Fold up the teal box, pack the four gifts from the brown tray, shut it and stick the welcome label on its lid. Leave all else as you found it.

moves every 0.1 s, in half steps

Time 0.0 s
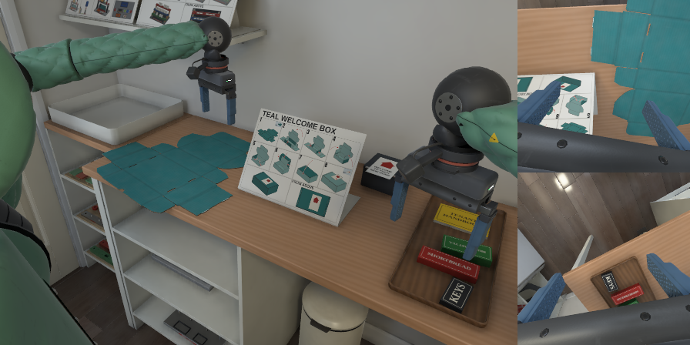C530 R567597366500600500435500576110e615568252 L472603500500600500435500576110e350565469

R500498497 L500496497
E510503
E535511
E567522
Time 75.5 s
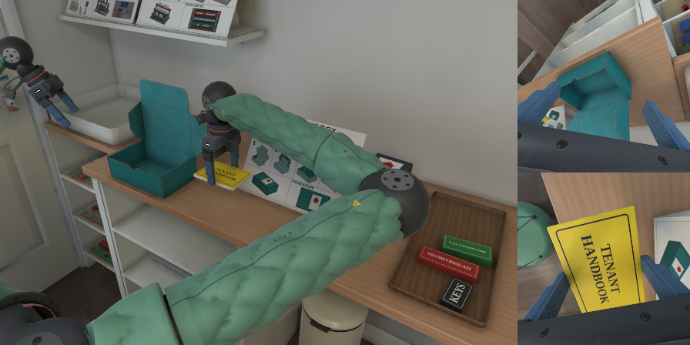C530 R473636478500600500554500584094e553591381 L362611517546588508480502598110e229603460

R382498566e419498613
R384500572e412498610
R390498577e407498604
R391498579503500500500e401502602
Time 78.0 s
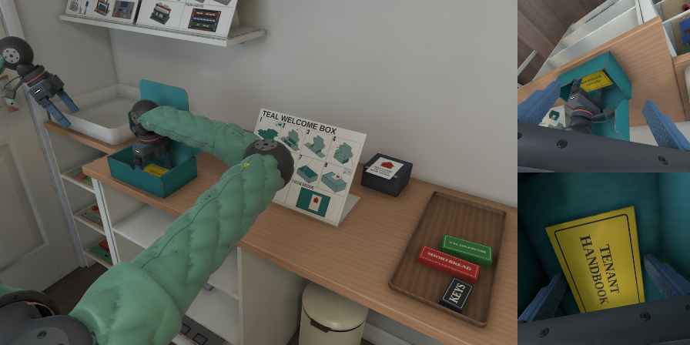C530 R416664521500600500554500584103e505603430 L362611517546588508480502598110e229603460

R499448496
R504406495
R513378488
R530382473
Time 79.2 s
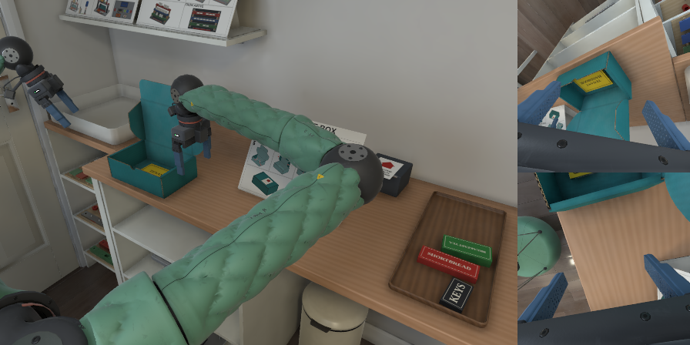C530 R457636488500600501554499584103e542589397 L361611517546588508479502598110e229603460

R622504427
R625504434
R629502439e563516403
R628500442500502500460e556512403
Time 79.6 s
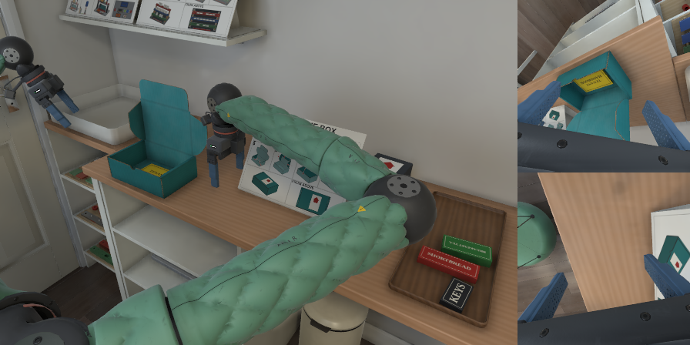C530 R483637474500600501554500584103e557592376 L362611517546588508480502598110e229603460

R631498445500502500460e552514401
R632500444500500500460e546520403
R629500446499500498468e538518409
R629500446e533518409
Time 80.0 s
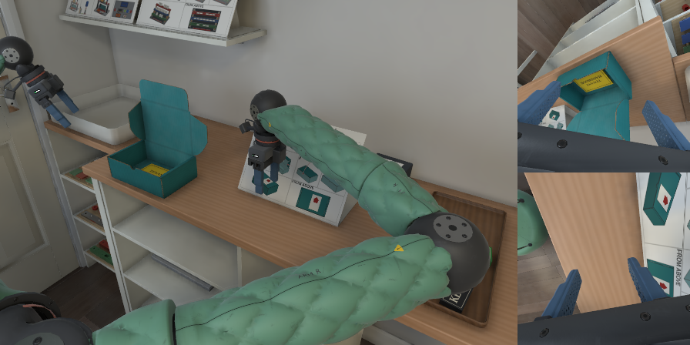C530 R509637463500600501555499584061e566595353 L362611517546588508480502598110e229603460

R629500446500502500500e527516414
R629500446e524518414
R629500446e519516420
R631500445e515516422
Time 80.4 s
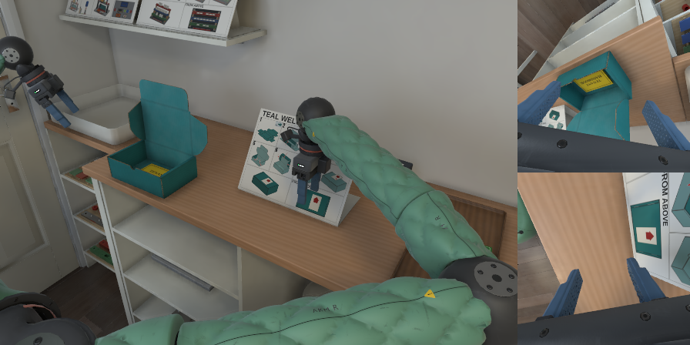C530 R535638452499600501556500583061e572598333 L362611517546588508480502598110e229603460

R629500446499502498500e511514430
R629500446e508512435
R629500446e505510439
R631500445
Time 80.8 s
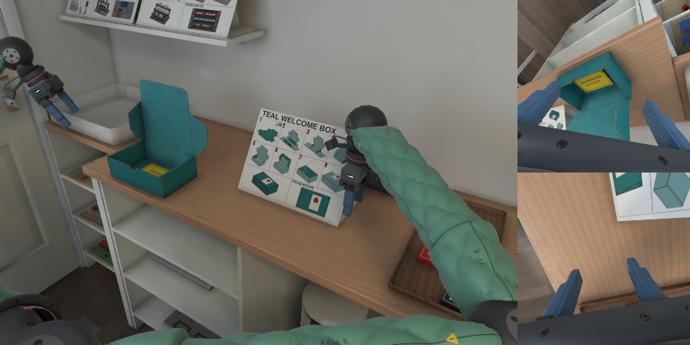C530 R562638440500600500556500583061e573600317 L362611517546588508480502598110e229604460

R631500445
R628500445500502500500
R629498446
R627500447e499504468
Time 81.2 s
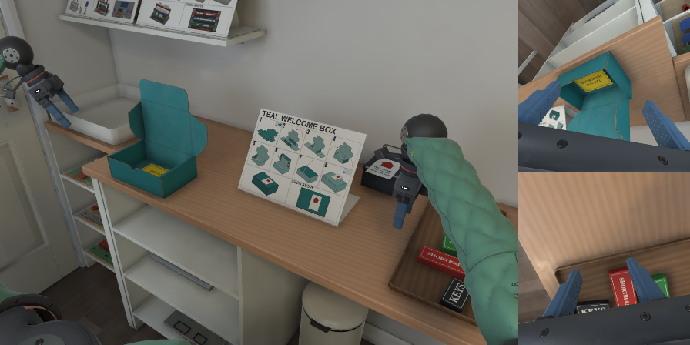C530 R588638429499600501557500582061e573603305 L362611517546588508479502598110e229604460

R627502447e499500478
R617500450
R573498467
hold
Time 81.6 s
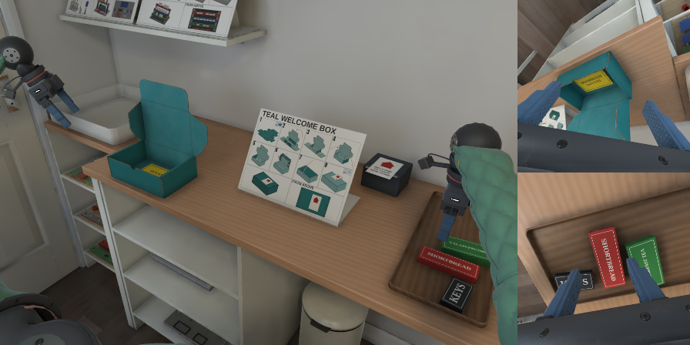C530 R607639421499600500557500582061e573603300 L362611516546589508479502598110e229603460

hold
R496496501
hold
hold
R497498500
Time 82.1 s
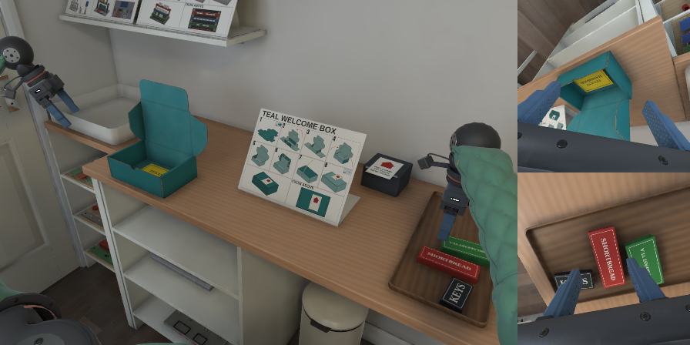C530 R607639421500600500557500582061e573603300 L362611517546588508480502598110e229603460

hold
hold
hold
R530510511500496500508
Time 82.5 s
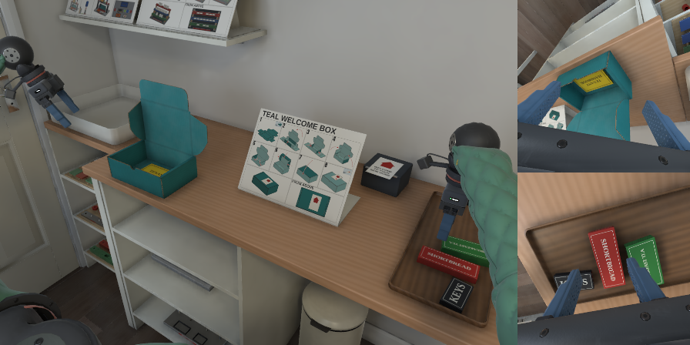C530 R607639421500600500557500582061e573603300 L362611517546588508480502598110e229603460

R560524521500490500500
R574534528500488500500
R576534527502488499500
R576532527502486499500
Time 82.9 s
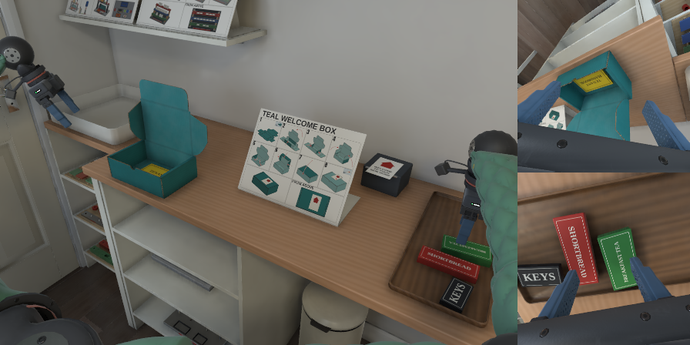C530 R623646426499600500550500587069e574605309 L362611517546589508480502598110e229603460

R570528521500488497500
R546516516500492497500
hold
hold
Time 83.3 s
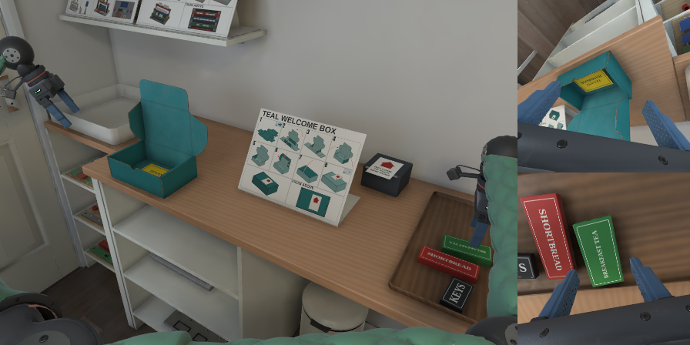C530 R631650429500600500546500589069e574606316 L362611517546589508480502598110e229603460

hold
R499522498500500500500
R502546499e500510517
R502550499
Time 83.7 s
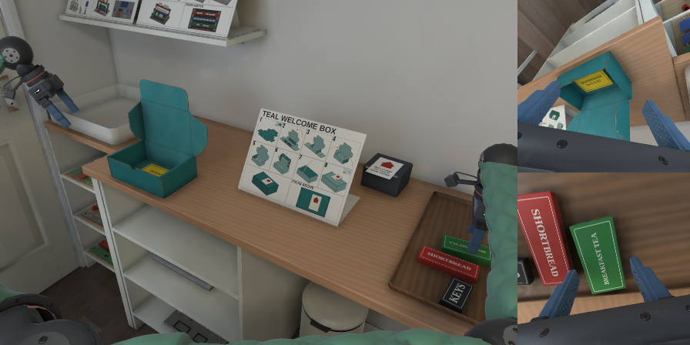C530 R631656429500600500546500589069e574607316 L362611517546588508479502598110e229604460

R502532499
R499524498
R498524497
R497518500
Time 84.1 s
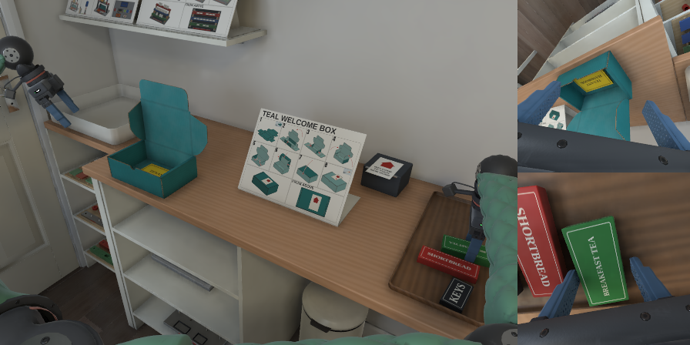C530 R631662429500600500546500589069e574609315 L362611516546588508479502598110e229604460

R497512500
hold
hold
hold
R499496498500500500479
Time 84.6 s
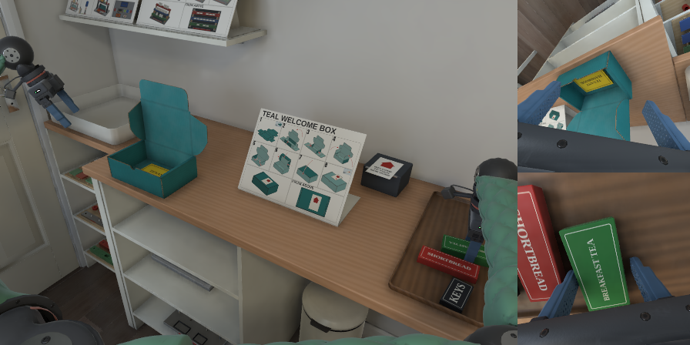C530 R631663429500600500546500589069e574609315 L362611517546588508480502598110e229604460

hold
hold
hold
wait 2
R499486498500500500490
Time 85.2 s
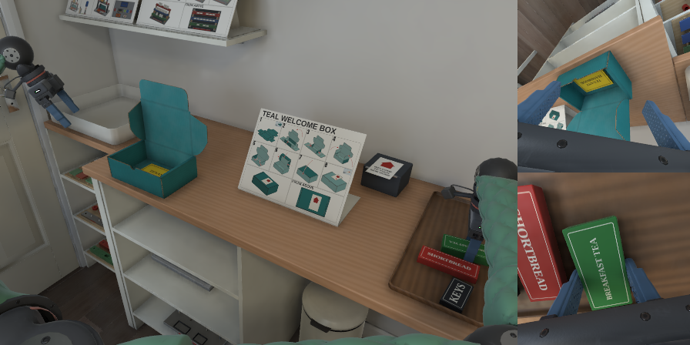C530 R631663429500600500546500589054e574609315 L362611517546588508480502598110e229604460

R499464498
R499434498
R497406500
R497414500
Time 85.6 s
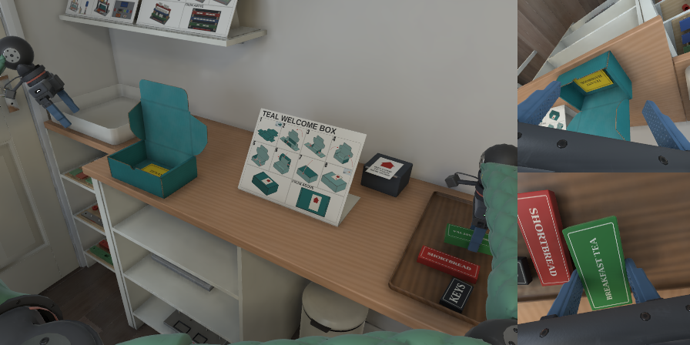C530 R631652429500600500546500589054e574606316 L362611517546589508480502598110e229604460

R499450498
hold
hold
hold
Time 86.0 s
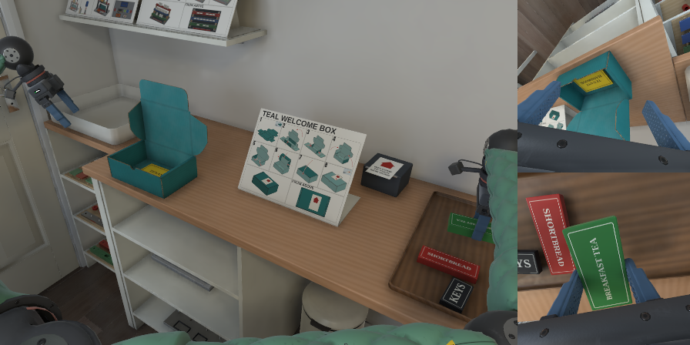C530 R631646429500600500546500589054e573604317 L362611517546588508480502598110e229604460

hold
hold
R498496497
R498496497
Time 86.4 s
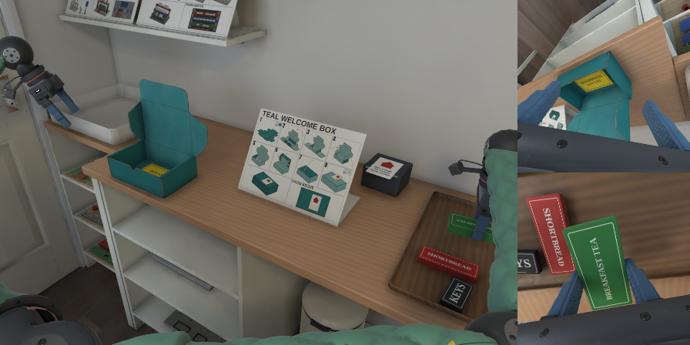C530 R631646429500600500546500589054e573604316 L362611517546588508480502598110e229604460

hold
hold
R463464500
R422438502
R386440503502502499500e500484480
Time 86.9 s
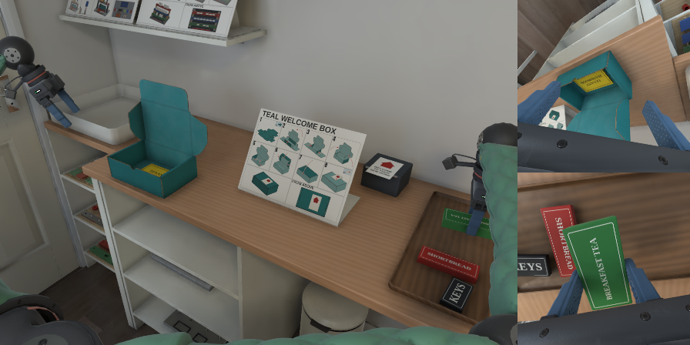C530 R624641429500600500546500589054e573603314 L362611517546589508480502598110e229604460

R372468504500504500500e500488483
R361484506
R361490506500502503500
R364488507500502503500
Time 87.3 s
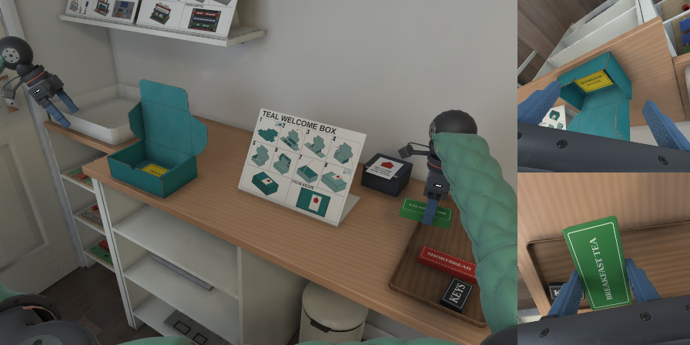C530 R597636431501600501547499588054e573601308 L362611517546588508480502598110e229604460

R365488504500504503500
R363488508e500496517
R365490514e499490530
R364492527501502502500e498486548
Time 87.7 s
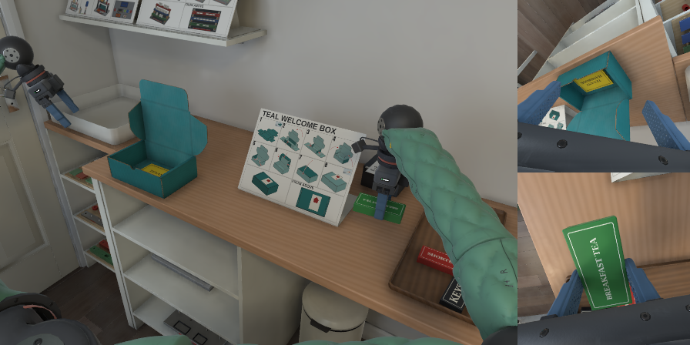C530 R570634434500600501549499587054e573600309 L362611517546588508480502598110e229603460

R369496538500504500500
R372498548
R373500553500502503500
R374502554500502503500e491492593
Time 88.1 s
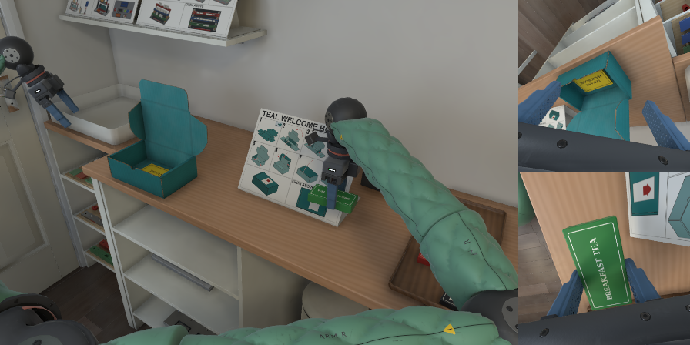C530 R544634444500600500551500586054e573598322 L362611517546588508480502598110e229604460

R374502554501504502500e486486597
R377498552e481486600
R374500551500502500500e476488606
R375500553500502500500e471488610
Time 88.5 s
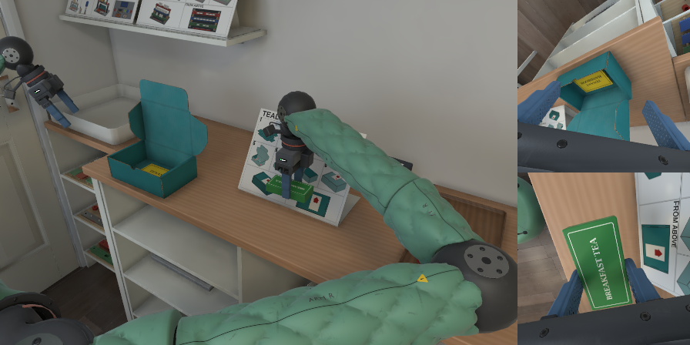C530 R519635456500600500553500585054e570595341 L362611517546588508480502598110e229603460

R377502555
R375500553501502502500
R380500552501504502500
R375500553e447490615
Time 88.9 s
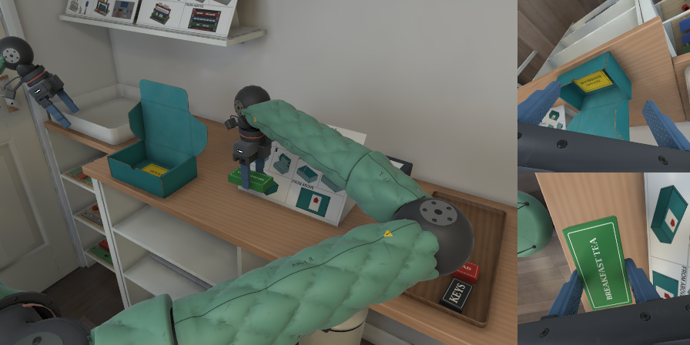C530 R493636468500600500554500584054e563593363 L362611517546588508480502598110e229603460

R375500553e440488615
R377498555e434492614
R378500556e429498613
R382500563e422496611
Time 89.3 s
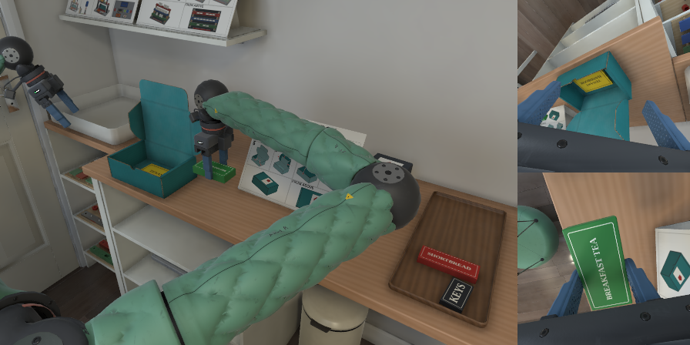C530 R468636481500600500555500584054e551590385 L361611517546588508479502598110e229603460

R390500567e415496608
R391498574e410496604
R390498577
R391498579
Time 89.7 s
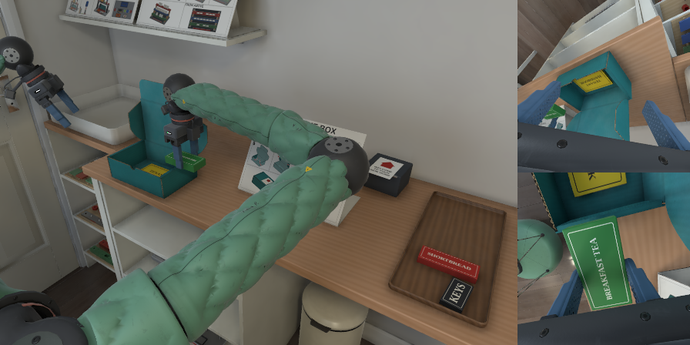C530 R446637496500600500555500584054e534588406 L362611517546588508480502598110e229603460

R390498580
R394502579
R401514574
R422550559
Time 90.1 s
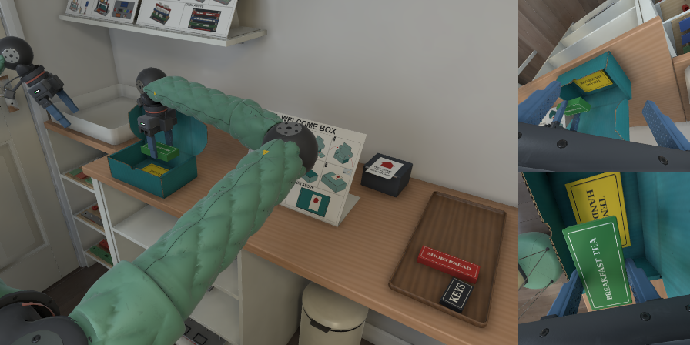C530 R424638513500600500555500584054e513589423 L361611517546588508480502598110e229603460

R450586536
R479596515
R495584504
R503558498
